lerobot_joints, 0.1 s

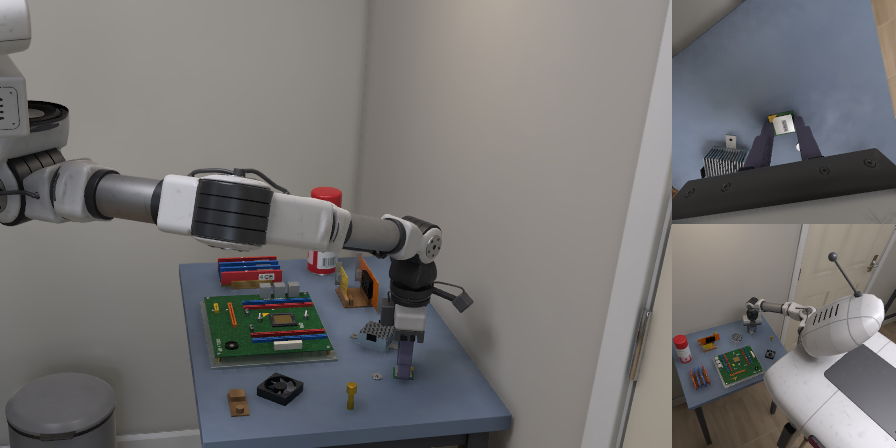R joints 60 98 -111 83 -79 70 50, 782 -213 18, 0 0 -100, -50 -86 0, 30. Torso joints 620. Base. Camera 99 -1207 725, 44 82 -36, 89 -46 6
{"j1.pos": 59.9, "j2.pos": 97.6, "j3.pos": -111.0, "j4.pos": 82.6, "j5.pos": -79.2, "j6.pos": 70.4, "j7.pos": 49.7, "grip.pos": 27, "t1.pos": 619.9, "forward.pos": 0.0, "left.pos": 0.0, "turn_left.pos": 0.0}

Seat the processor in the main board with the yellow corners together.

{"j1.pos": 59.5, "j2.pos": 97.3, "j3.pos": -111.5, "j4.pos": 82.4, "j5.pos": -79.8, "j6.pos": 69.9, "j7.pos": 50.0, "grip.pos": 27, "t1.pos": 619.9, "forward.pos": -0.1, "left.pos": 0.0, "turn_left.pos": 0.0}
